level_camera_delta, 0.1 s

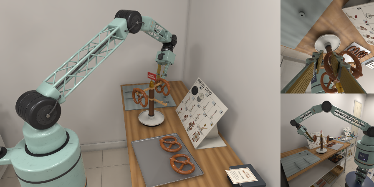R 122 646 1356, -26 78 -57, 68 -27 -68, 29. Base. Camera 862, -1 47 88, 100 2 0

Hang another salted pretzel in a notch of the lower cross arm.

R513483518501500500500 B500500500
